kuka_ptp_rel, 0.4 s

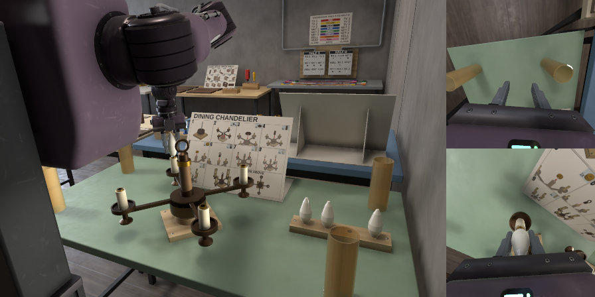R joints 101 -4 -116 75 -68 18 -47, 490 48 967, -1 -3 -100, 58 -81 2, 33. L joints 113 58 -123 85 -77 13 9, 511 405 1018, 0 0 -100, 96 -26 0, 46. Torso joints 803. Base. Camera -360 -500 1308, 87 36 -33, 37 -93 -5

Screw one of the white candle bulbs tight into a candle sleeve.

R: PTP_REL {A1 -1.92, A2 0.62, A3 2.76, A4 -0.79, A5 -2.75, A6 -2.22, A7 47.02}
R: GRIP(25.1)
L: PTP_REL {A1 0.18, A2 0.01, A3 0.03, A4 0.05, A5 -0.19, A6 0.05, A7 0.00}
SET_torso({t1 -1.4})
